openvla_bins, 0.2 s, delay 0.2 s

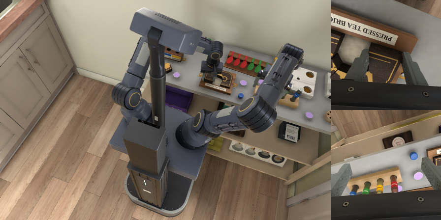R 458 -90 1089, -1 51 86, -84 -46 27, 110. L 245 -178 1384, -1 51 86, -99 -10 5, 50. Base. Camera 2045, 1 -51 -86

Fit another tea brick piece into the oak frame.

128 128 128 128 128 128 255 128 128 129 128 128 128 104 128 128 128
